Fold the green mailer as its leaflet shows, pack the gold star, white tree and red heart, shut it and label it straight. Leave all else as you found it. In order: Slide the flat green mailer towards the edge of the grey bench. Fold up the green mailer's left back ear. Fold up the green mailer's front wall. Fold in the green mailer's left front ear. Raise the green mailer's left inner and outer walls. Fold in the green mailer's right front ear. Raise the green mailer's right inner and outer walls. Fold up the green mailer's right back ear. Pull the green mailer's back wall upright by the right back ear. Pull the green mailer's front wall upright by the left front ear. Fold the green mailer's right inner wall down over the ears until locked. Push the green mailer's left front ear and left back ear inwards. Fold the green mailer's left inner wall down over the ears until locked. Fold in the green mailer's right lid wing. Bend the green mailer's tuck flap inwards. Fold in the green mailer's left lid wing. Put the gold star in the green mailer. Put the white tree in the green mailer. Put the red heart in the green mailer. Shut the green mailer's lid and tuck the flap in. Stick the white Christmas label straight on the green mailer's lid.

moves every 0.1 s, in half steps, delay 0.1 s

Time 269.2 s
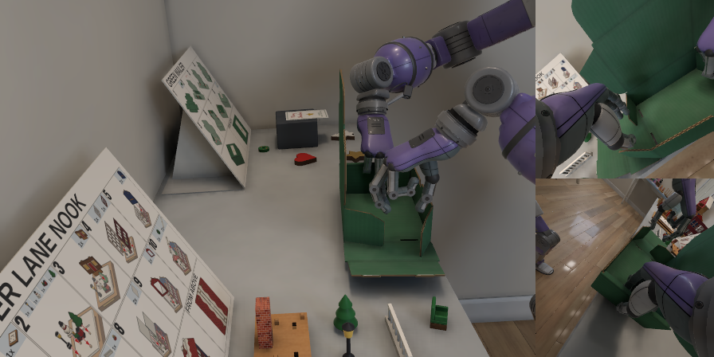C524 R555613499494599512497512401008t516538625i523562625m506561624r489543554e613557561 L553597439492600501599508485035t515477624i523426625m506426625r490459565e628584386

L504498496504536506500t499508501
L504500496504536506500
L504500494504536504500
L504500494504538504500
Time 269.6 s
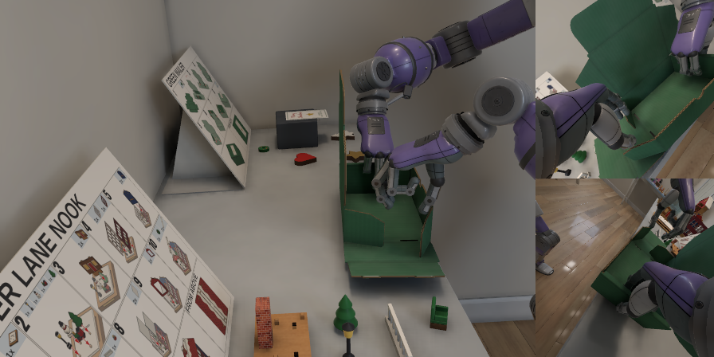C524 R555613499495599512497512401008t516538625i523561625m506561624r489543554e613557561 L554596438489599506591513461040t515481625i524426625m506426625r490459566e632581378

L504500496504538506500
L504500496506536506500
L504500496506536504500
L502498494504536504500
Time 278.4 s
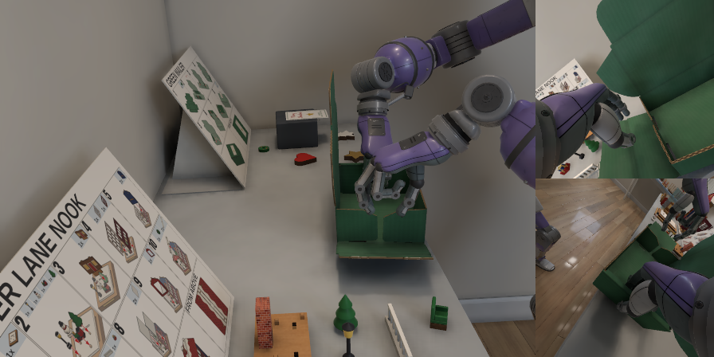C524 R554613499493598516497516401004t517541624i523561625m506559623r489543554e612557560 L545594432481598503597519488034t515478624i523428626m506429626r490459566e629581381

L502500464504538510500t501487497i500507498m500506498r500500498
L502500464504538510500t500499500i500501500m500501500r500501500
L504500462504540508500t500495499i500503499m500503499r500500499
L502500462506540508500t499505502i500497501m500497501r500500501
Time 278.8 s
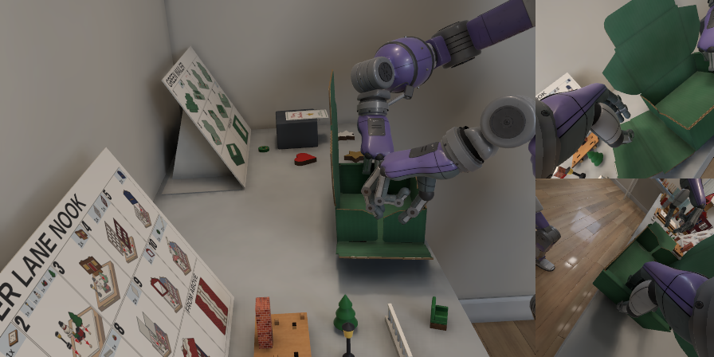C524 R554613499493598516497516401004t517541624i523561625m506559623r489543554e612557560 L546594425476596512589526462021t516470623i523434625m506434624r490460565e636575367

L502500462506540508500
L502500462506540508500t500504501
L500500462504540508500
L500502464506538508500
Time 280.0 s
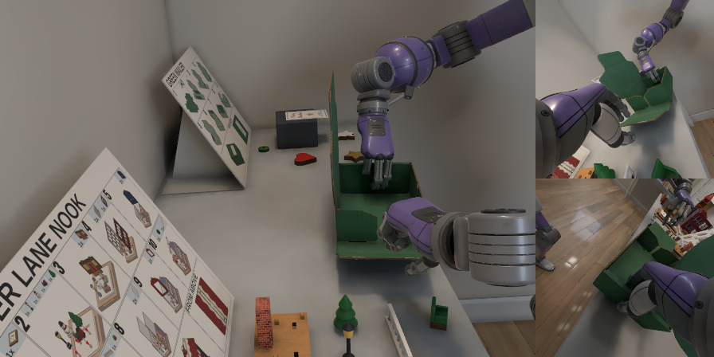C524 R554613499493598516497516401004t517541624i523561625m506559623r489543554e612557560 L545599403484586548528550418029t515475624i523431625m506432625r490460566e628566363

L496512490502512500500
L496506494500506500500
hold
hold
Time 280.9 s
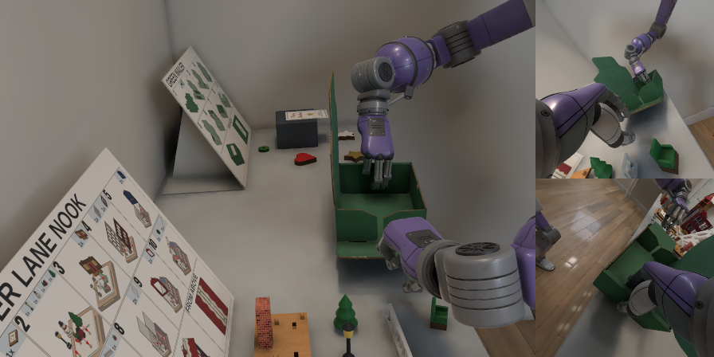C524 R554613499493598516497516401004t517541624i523561625m506559623r489543554e612557560 L544605401488585551517552417029t515475624i523431625m506432625r490460566e621566368

L500512520
L500492526496502500500
L500480526496502498500i501498500
L500474528494502498500
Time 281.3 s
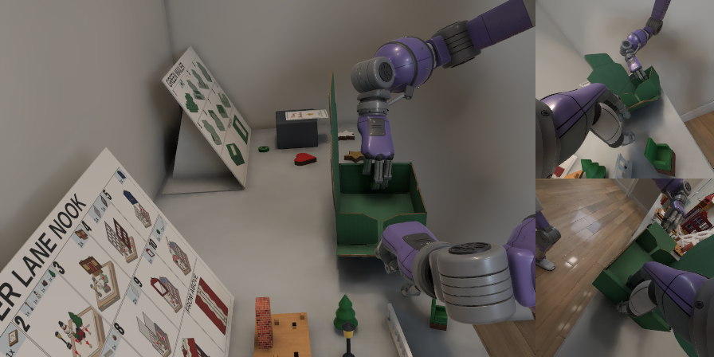C524 R554613498493598516497516401004t517540624i523561624m506559623r489544554e612557560 L544607404488587548516550415027t515475624i523434625m506432625r490460566e621567369

L500468532492504498500i502495501
L502466538490506498500
L502468542488506498500i501494501
L502468544488506498500
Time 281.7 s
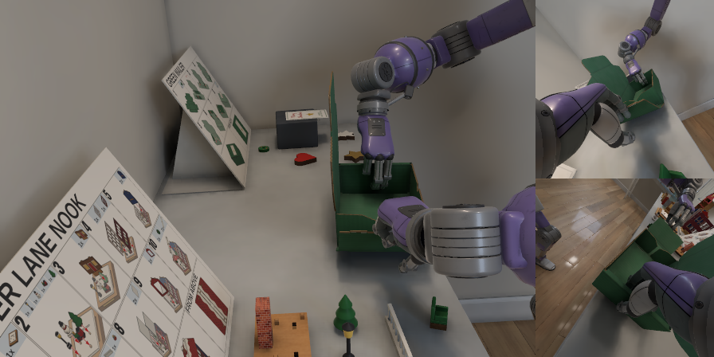C524 R554613498493598517497517401004t517540624i523561624m506559623r489544554e612556560 L545600410490589544515545412028t515475624i524433625m506431625r490460566e622566367

L500470544488508498500
L500474546490508498500
L500478548490508498500
L500482548492510498500e478488510
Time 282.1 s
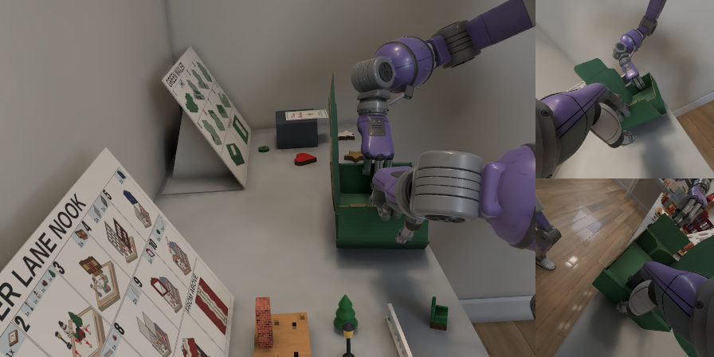C524 R554613498493598517497517401004t517540624i523561624m506559623r489544554e612556560 L545594419493592537510538408030t515475624i524430625m506431625r490460566e619564368

L500486542496510498500i500501500
L500492534498510498500i499502500
L500498524500508498500
L498498514500504500500i500502500m500499500
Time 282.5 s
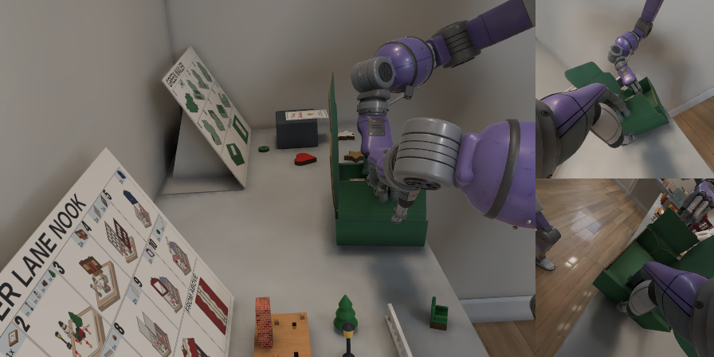C524 R554613499493598516497516401004t517541624i523561625m506559623r489543554e612557560 L546591427497594534504534406030t515475624i524429626m506432625r490460566e615562370

L498500508500502500500i500501500
hold
L498502500
hold
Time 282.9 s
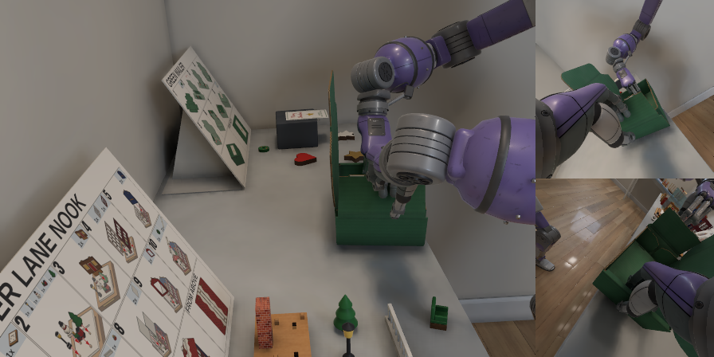C524 R554613499493598516497516401004t517540624i523561625m506559623r489543554e612557560 L546590429498594534502534406029t515475624i524431626m506431625r490460566e614562371

L498502502500502500500
R502520502502500496500 L498506520500508500500
R502520502504500496500 L500510536502516498500
L500514544502520498500
R502520502504500498500 L498516544502520500500
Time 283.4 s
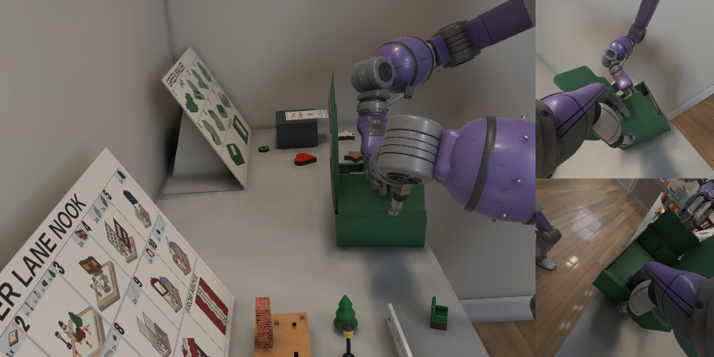C524 R554613499494598517497517402004t517540624i523561625m506559623r489543554e612556560 L546591434501594535495535407029t515475624i524431626m506431625r490460566e612563374

R502520502504500498500 L500522538500514500500
R502520502504500496500 L500526532498510500500
L500530526494504500500m501499501
L500532520492502500500
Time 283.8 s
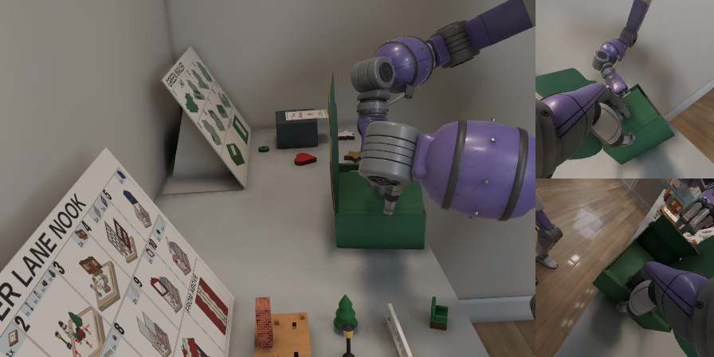C524 R554613498494598520497519402004t517540624i523561625m506559623r489543554e611556559 L547596441504594535486535407028t515475624i523433625m506431625r490460566e607563381

R502520502502500498500 L502534518488500502500
L502532516484500502500m499500500
L502532514482498508500
L502532512482496514500
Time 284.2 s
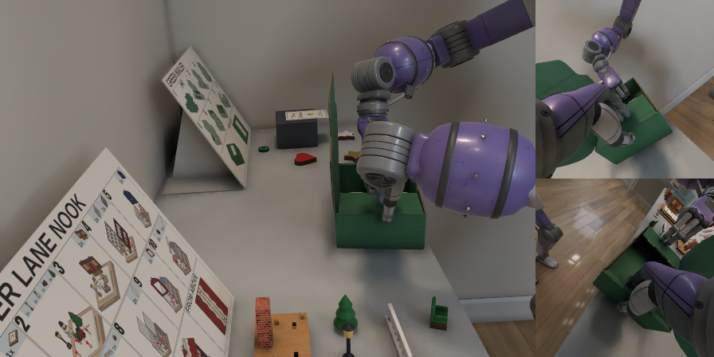C524 R554613498494598520497520402004t517540624i523561625m506559623r489543554e611556559 L547601444503596527485527405029t515475624i524431626m506432625r490460566e607564384

L504532506484494524500m500499500
L504528500488494532500
L504528492490496534500
L504526490492496528500
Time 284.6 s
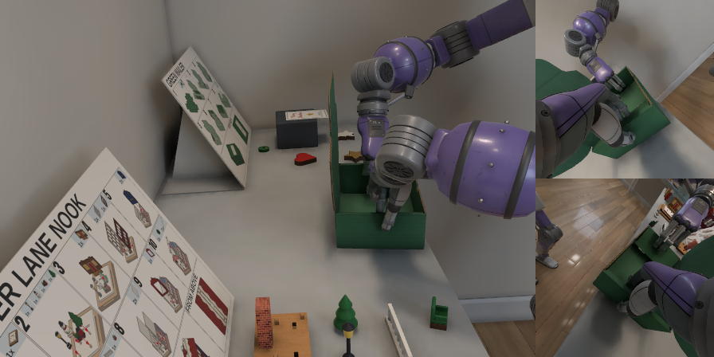C524 R554613498494598520497520402004t517540624i523561625m506559623r489543554e611556559 L548606445484597517485515402030t515475624i524430626m506431625r490460566e611567380

L502520492494496522500
L500514494496498514500i500502499
Li500503499
hold
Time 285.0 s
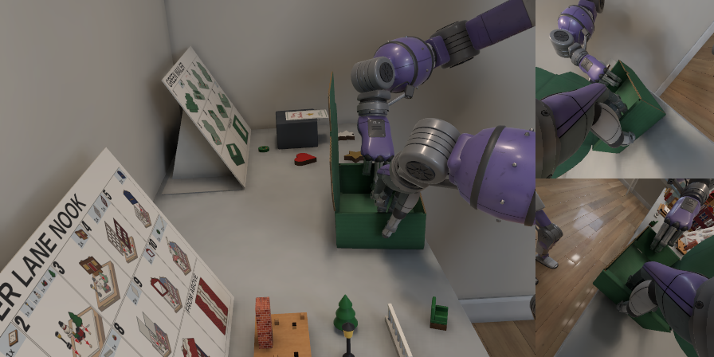C524 R554613498494598520497520402004t517540624i523561625m506559623r489543554e611556559 L548609444470595514485509402030t515475624i524429625m506431625r490460566e617570376

L498506496i500503500
Li500504500
hold
hold
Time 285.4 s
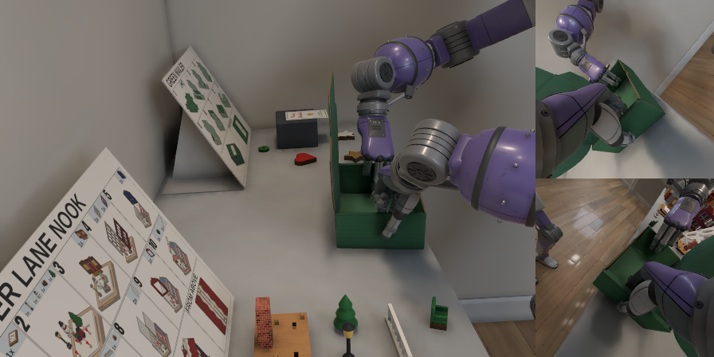C524 R554613498494598520497520402004t517540624i523561625m506559623r489543554e611556559 L548609444470594514485509402030t515475624i524430625m506431625r490460566e617570376

hold
hold
L498510496500500502500t500496500i500502500m500503500
L496514496500500504500t500495500i500501500m500504500
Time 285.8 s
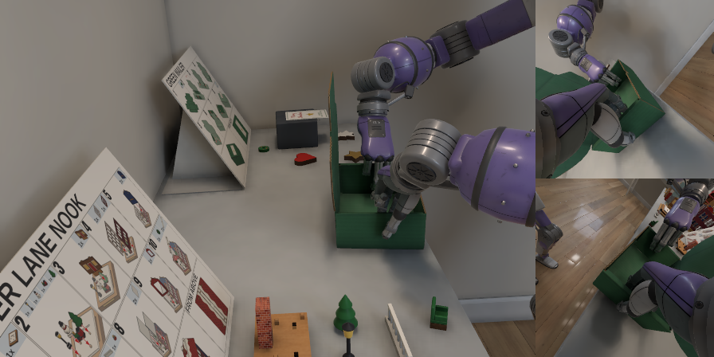C524 R554613498494598520497520402004t517540624i523561625m506559623r489543554e611556559 L548609444470594514485509402029t515475624i524431625m506431625r490460566e617570376

L496516496500500504500t500495500m500504500
L496516498500500504500t500495500i500501500m500499500
L496512498502498502500t500496500e504500494
L496508496504498500500t500496500
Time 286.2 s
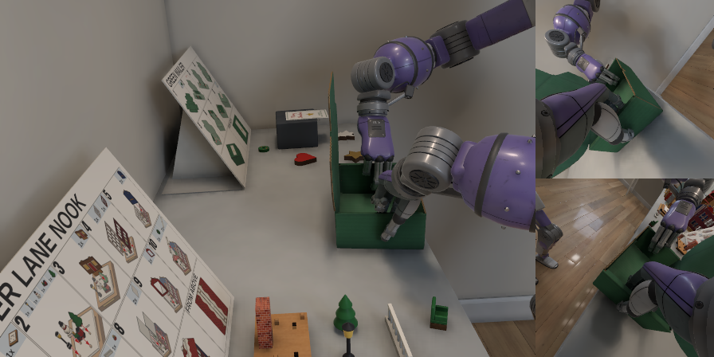C524 R554613498494598520497520402004t517540624i523561625m506559623r489543554e611556559 L547611444467593514484510402023t515469624i524430626m506432625r490460566e618571376

L496504496506500500500t500494498i499505499m500504499
L498502496508500500500t502477491i498515496m500513495r500500498
L498502496508500498500t505463481i497523492m499521491r500500497
L496500498508500498500t506460477i497524491m499522490
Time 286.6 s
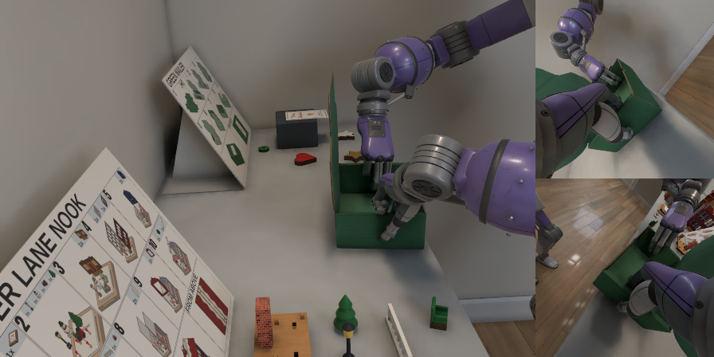C524 R554613498494598520497520402004t517540624i523561625m506559623r489543554e611556559 L547612444467593519484514402017t515465624i524433625m506434624r490460565e619571375

L496500500508500498500i497523491r500500497
L498500500r500500497
L500502500504500500500
Lt506463478i498518493r500499497
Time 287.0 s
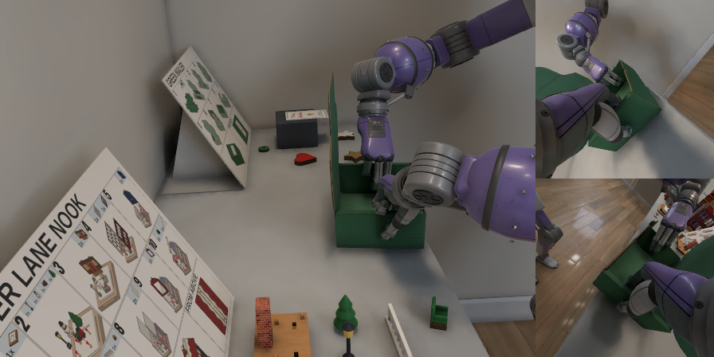C524 R554613498494598520497520402004t517540624i523561624m506559623r489543554e611556559 L547612443468592523485519403008t515462623i523439624m507438623r490459561e620572375

Lt506463478i499514495m499514493
L498500504
Li498511496r500499498
hold
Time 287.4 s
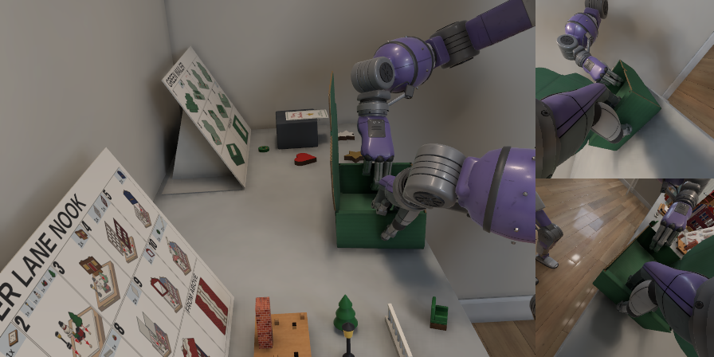C524 R554613498494598520497520402004t517540624i523561624m506559623r489543554e611556559 L547612443468592523484519403004t516461622i523442623m507441622r490458559e620572375

L500500506500500496500t504467481i498509496m498511494r500499498
L498498508492502486500t503474487i499506498m498507497r500500498
L496498510482504476500t502481492i500502499m499504498r500500498
L494500510476504472500t502485494i500499500m500502499
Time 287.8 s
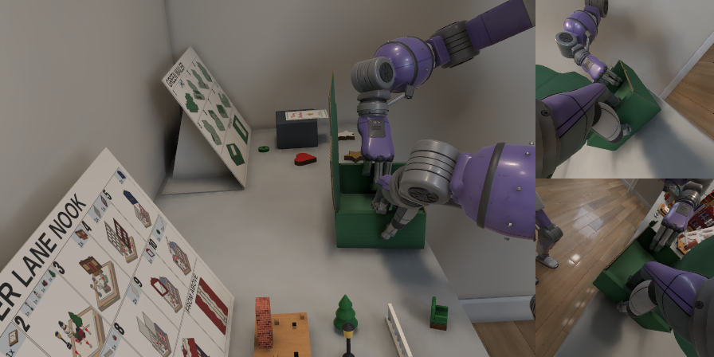C524 R554613498494598520497520402004t517540624i523561624m506559623r489543554e611556559 L547612443473594519484516402004t515461622i522442623m506441623r490456557e618571376

L494502510474502472500t502488496i501499500m500500499
L492504510474500470500t502490496i501498500m500499500
L492508508476500470500t501491497m500498501
L494516504482500476500t501491497m500498501
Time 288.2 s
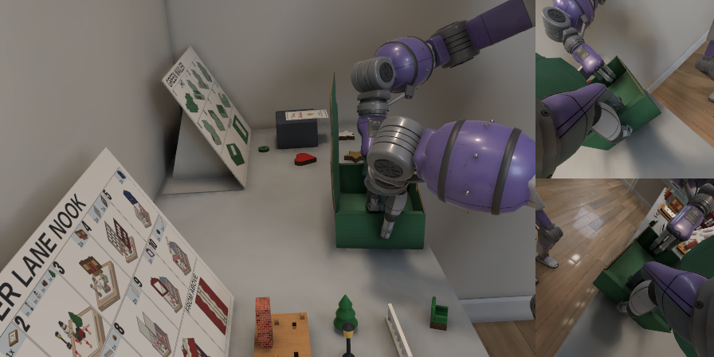C524 R554613499494598520497520402004t517540624i523561624m506559623r489544554e611556559 L547612443492600502485501401007t515463623i523440623m506440622r490456555e608565383

L496524500488498484500t501492497i499500500m500499500
L498528496494498490500t501492497
L498532494496498492500i500500501
L498534494t501492498m500499501
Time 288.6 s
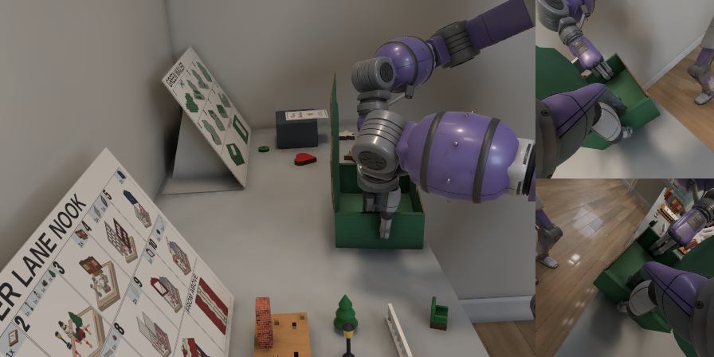C524 R554613499494598520497520402004t517540624i522561624m506559623r489544555e611556559 L547612444499600496484496401010t515464623i523439623m506439623r490457554e603563388

L498536492t501492498r500500502
L498536492t501492498i500499500
hold
hold
hold
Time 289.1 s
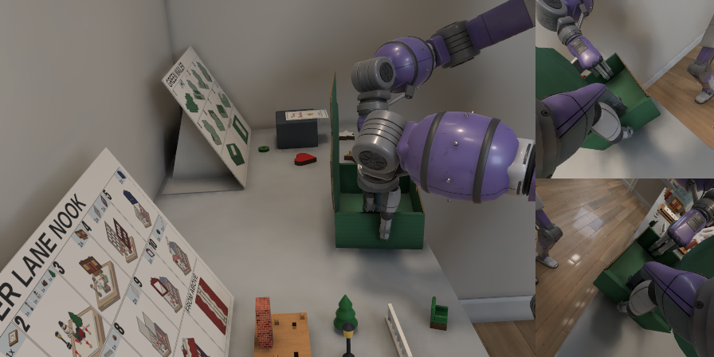C524 R554613499494598520497520402004t516540624i522561624m506559623r489544555e611556559 L546612444498600496484496401012t515465624i523438624m506438624r490457553e603563388

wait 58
R500514502t501520491i500494498 L498524494498498490500
R500510502t501518492i500495498m500497499 L498516496
R498508500t500516494i500496499m500498500 L496506500t501490498i500502500m500502500
R498504500t500514495 L496500502500498492500
Rt500513495i500496499m500499500 L498500504t501490497
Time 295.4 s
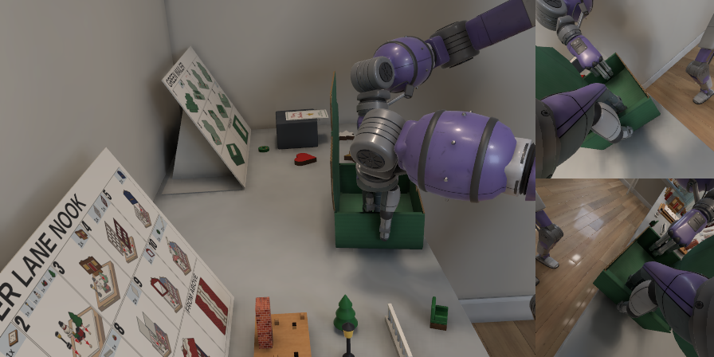C524 R554613499494598521497520402005t517540624i523561624m506559623r489544555e611556559 L546612444499600495484495401010t515464624i523438624m506438624r490457554e603563388

Lt501490497i500502500m500502500
Rt500512496 Lt501489496i500502499m500502499
Ri499497499
Rt499511496 L500502504500500498500i500502500m500502500
hold
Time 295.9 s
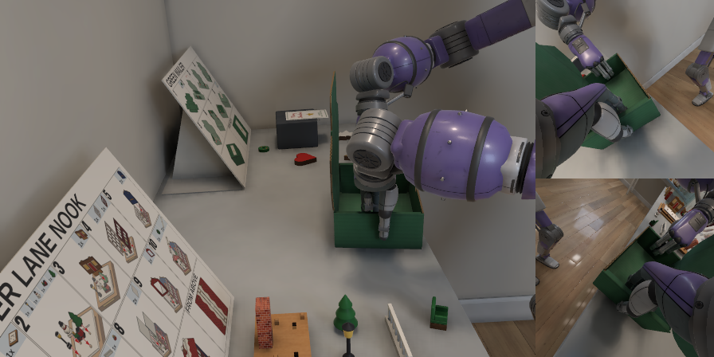C524 R554613499495598521497520402006t517540624i523562625m506560623r489544555e611556559 L546612444501600495484495401007t515463624i523441624m506441624r490456555e602562389

R500500500 L500500500500500500500
hold
Lm500501499
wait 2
R500504498500498500500t500509497m500499500 L500502502500502498500t501490497m500502499
R500506498498496500500t499507498i500498500m500500499 L500502504
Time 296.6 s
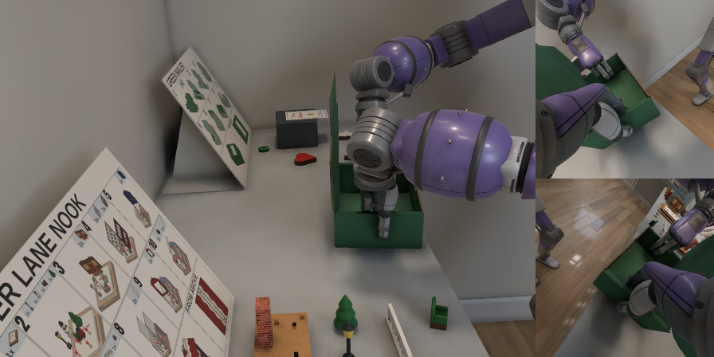C524 R554613499495598521497520402006t517540624i523562625m506560624r489544555e611556559 L546611444501600495484495401007t515463624i523441625m506441624r490456555e602562389

R496506498t499508497 L504502504500498498500
R490504500t499509497m500499500 L510502504502492498500
R484504500t500511496i500497499m500500501 L514502502502486500500
R482504500t500512496 L514502502500482500500m500501500
